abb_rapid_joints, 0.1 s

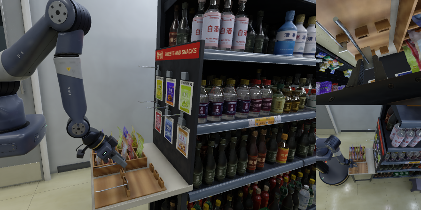R joints 31 62 113 -35 -37 5, 475 -156 831, 66 0 -75, -1 100 0, 21. Torso joints 583. Camera 370 -758 1203, 37 90 -22, 93 -37 3
MoveAbsJ [30.6,61.8,112.7,-34.7,-37.0,4.7], vmax, fine, tool0;
g_MoveTo 21.0;
Set_torso [582.6];

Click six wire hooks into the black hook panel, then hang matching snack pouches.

MoveAbsJ [30.2,53.0,115.6,-39.5,-32.2,11.0], vmax, fine, tool0;
g_MoveTo 12.0;
